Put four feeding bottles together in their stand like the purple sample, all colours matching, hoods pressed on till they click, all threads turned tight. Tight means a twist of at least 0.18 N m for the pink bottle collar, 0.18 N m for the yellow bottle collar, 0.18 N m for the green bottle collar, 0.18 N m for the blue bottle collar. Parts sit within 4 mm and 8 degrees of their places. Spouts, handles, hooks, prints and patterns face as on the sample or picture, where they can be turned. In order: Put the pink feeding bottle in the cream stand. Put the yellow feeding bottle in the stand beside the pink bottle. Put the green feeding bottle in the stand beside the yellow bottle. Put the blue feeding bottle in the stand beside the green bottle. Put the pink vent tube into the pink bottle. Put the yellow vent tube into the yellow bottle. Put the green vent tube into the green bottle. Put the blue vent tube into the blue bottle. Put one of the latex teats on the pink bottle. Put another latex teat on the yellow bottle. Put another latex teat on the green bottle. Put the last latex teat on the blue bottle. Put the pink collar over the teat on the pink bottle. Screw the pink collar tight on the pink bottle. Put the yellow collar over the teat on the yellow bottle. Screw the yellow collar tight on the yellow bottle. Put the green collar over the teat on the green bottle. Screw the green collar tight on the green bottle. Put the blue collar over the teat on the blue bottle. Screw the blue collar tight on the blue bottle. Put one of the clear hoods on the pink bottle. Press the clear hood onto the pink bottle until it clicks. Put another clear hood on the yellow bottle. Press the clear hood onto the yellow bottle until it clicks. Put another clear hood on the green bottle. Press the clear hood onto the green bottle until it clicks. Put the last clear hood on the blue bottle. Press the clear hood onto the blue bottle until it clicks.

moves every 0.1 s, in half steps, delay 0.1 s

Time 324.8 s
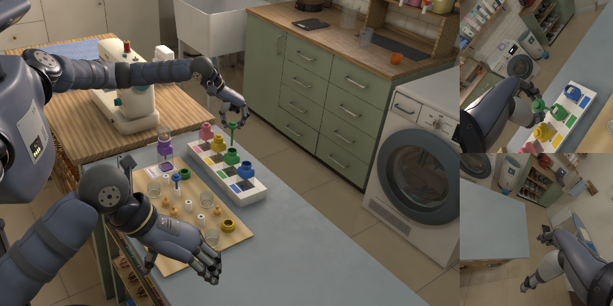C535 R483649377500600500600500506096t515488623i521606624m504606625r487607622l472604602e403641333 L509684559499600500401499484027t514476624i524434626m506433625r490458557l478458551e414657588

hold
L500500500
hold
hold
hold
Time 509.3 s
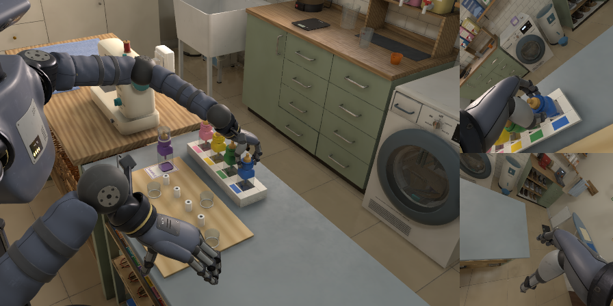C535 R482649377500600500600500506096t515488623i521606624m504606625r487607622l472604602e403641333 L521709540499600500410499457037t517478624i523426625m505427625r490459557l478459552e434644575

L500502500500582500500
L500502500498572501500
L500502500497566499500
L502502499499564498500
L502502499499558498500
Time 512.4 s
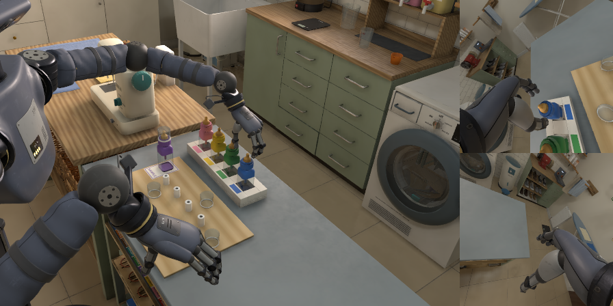C535 R483649377500600500600500506096t515488623i521606624m504606625r487607622l472604602e403641333 L518694538500600500420500560059t515490624i524416625m506416625r490459564l478460557e427636585

L434548466498472501500r500500502l501500501
L434568466498472501500
L436570466500472500500
L438570465500472500500l500501501
L442570469500472500500
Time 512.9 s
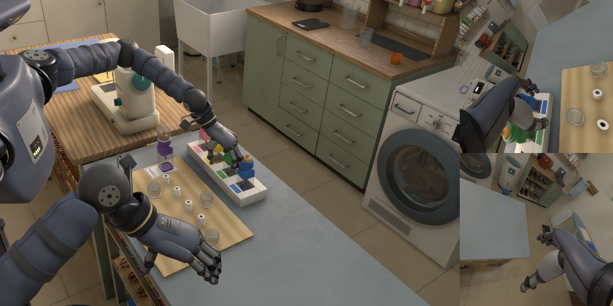C535 R482649377500600500600500506096t515488623i521606624m504606625r487607622l472604602e403641333 L499705529500600500407500537059t515490624i524416625m506416625r490459566l479460559e419639591

L457568478498476501500e498536492
L474562486498480501500
L488546492
L495530498
L500514500
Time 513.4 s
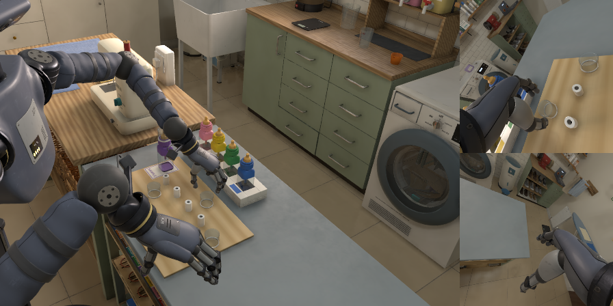C535 R482649377500600500600500506096t515488623i521606624m504606625r487607622l472604602e403641333 L489723523500600499402500518059t515490624i524416625m506416625r490459566l478461560e418649589

L500504500
hold
hold
hold
L499512503
L499522503
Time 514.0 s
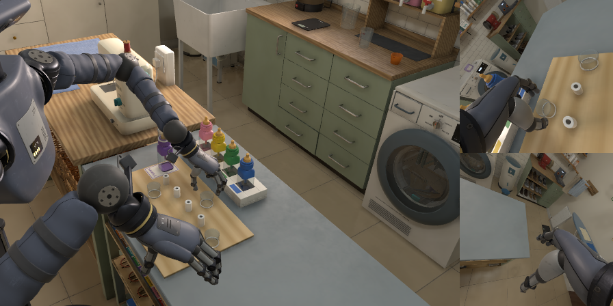C535 R482649377500600500600500506096t515488623i521606624m504606625r487607622l472604602e403641333 L489725523500600500402500518059t515490624i524416625m506416625r490459566l478461560e418650588

L499530503
L501534502t500496500i500504500m500504500
L500530500t500495500i500505500m500505500
L500520500i500505500m500505500
L498510501t500496500i500505500m500505500
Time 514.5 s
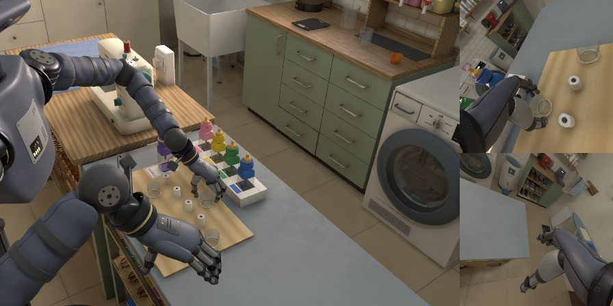C535 R482649377500600500600500506096t515488623i521606624m504606625r487607622l472604602e403641333 L489733524500600500402500518052t515487625i524420625m506420625r490459566l478461560e418653587

Lt500496500i500505500m500505500
Lt500496500i500505500m500505500
Lt500496500i500505500m500505500
Lt500496500i500505500m500505500
Lt500501500i500502500m500502500
L500500500500498500500t500496499m500501499r500500499
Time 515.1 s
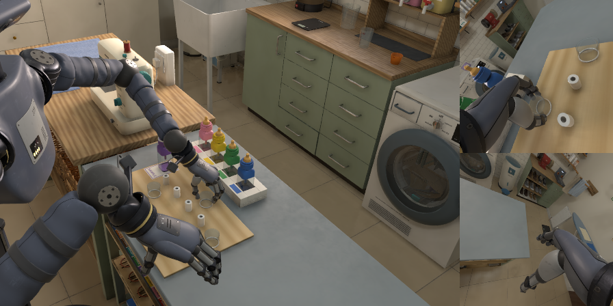C535 R482649377500600500600500506096t515488623i521606624m504606625r487607622l472604602e403641333 L489734524500600500402500518040t515483625i524428626m506428626r490459566l478461560e417654587

L500498500500496500500t501490498i500503499m500503498r500500497l501499498
L500484500t501486498i499504499m500504499
L501468502500496500500t501488498i499505499m500505499r500500497l501499497
L500442509502492499500i499506499m500506499r500500497e498468514
L498420521500490500500r500500497l500500498
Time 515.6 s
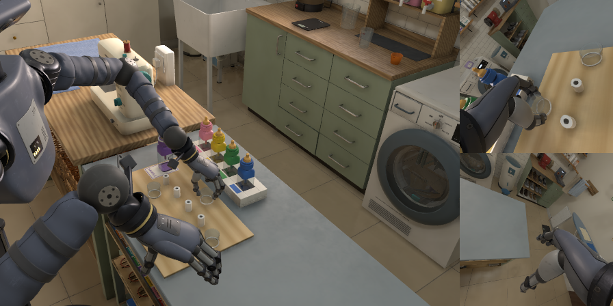C535 R482649377500600500600500506096t515488623i521606624m504606625r487607622l472604602e403641333 L489728524500600500401500514038t516481624i524427625m506427625r490459563l479460557e417653587

L498414538500488500500r500500497l500500498
L495422557501486502500t500489498r500500497l500500498
L496432572501486502500
L496444581500486500500r500499497l500499498
L498450587500486500500
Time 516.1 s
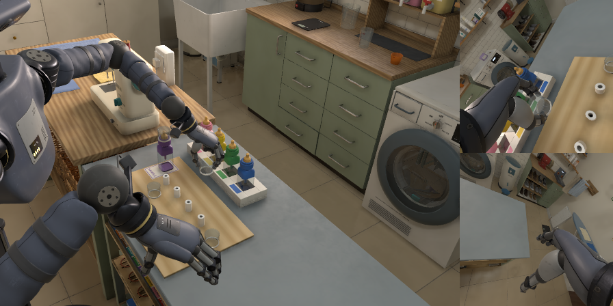C535 R482649377500600500600500506096t515488623i521606624m504606625r487607622l472604602e403641333 L488707539500600500400500502038t515481624i524427625m506428625r490459559l479460554e410642595

L497454589500486500500
L497454589500486500500r499499498l500499498
L495456590501486502500
L497454589500486500500
L495454590500486500500
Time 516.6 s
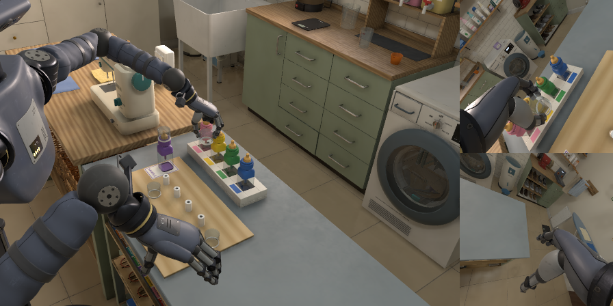C535 R482649377500600500600500506096t515488623i521606624m504606625r487607622l472604602e403641333 L487694564500600500401500488038t515481624i524427625m506428625r490458556l478458551e395634602

L495454590500486500500
L497456589500484500500
L497460589500486500500
L496472588501486502500
L497504570501488502500
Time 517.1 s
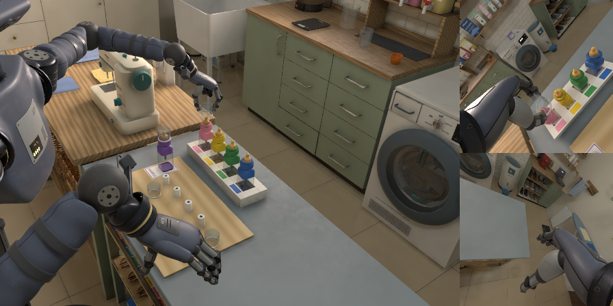C535 R482649377500600500600500506096t515488623i521606624m504606625r487607622l472604602e403641333 L486682589500600500403500475038t515481624i524427625m506428625r490458556l478458551e385630605

L499536547500490500500
L500540524
L499528507502498499500
L499514498
L499506498
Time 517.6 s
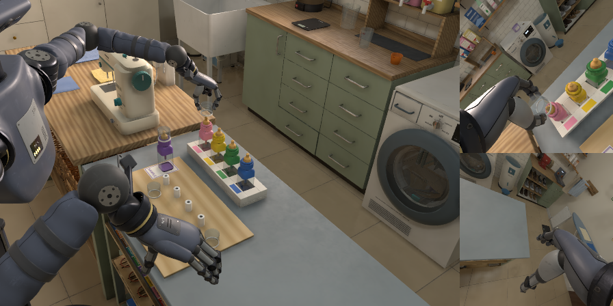C535 R482649377500600500600500506096t515488623i521606624m504606625r487607622l472604602e403641333 L486689598500600500405500469038t515481624i524427625m506428625r490458556l478458551e384630605

hold
hold
hold
L501516497e505494502
L499532494
L498536496
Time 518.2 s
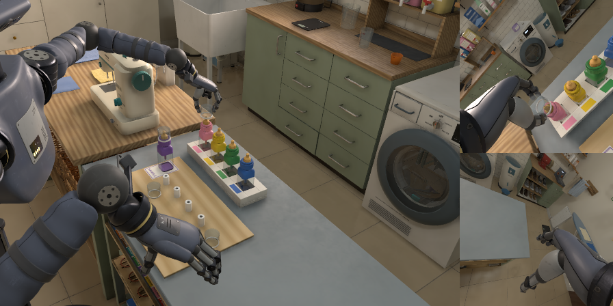C535 R482649377500600500600500506096t515488623i521606624m504606625r487607622l472604602e403641333 L486692597500600500405500469038t515481624i524427625m506428625r490458556l478458551e384630605

L499536498
L500530500
L500520500
L498510501
hold
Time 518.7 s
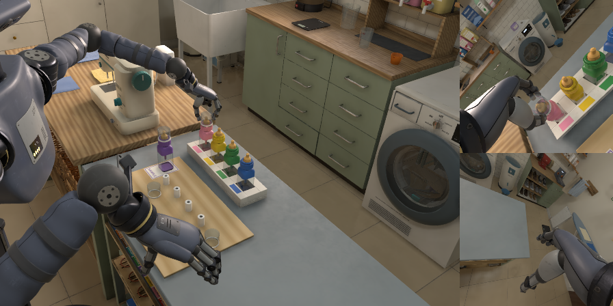C535 R482649377500600500600500506096t515488623i521606624m504606625r487607622l472604602e403641333 L486699597500600500405501469038t515481624i524428625m506428625r490458556l478458551e385631605

hold
hold
L499506503t500494499i500503499m500503499
L500500500498498501500t500501500i500501500m500501500
L499500498500496500500t500502500i500498500m500499500
